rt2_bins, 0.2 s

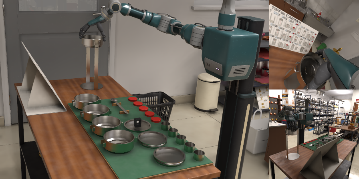R 482 -616 291, 8 1 -100, 92 -39 7, 96, tips 14 -19 119, 21 114 120, 4 114 122, -13 111 120, -28 104 102. Base. Camera 1129 1317 737, -41 -85 -34, -91 41 5

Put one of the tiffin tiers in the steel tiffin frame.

0 128 128 124 128 128 128 0 128 128 128 128 128 128 128 128 128 128 128 128 128 128 128 128 128 128
